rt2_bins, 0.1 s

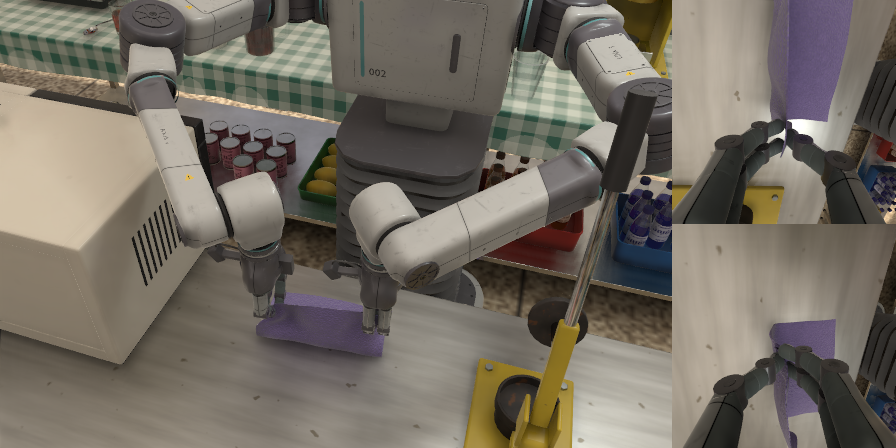R 595 -113 868, -13 -2 -99, -98 -12 13, 0, tips 0 -7 147, 12 2 146, -12 5 149. L 571 61 870, -13 -2 -99, -98 -12 13, 0, tips 0 7 146, 12 -8 148, -12 -5 147. Camera 1176 183 1602, -72 -23 -66, -31 95 0

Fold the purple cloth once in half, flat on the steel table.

0 120 127 122 129 120 128 255 128 128 128 128 128 128 128 128 128 120 127 122 129 120 128 254 128 128 128 128 128 128 128 128 128
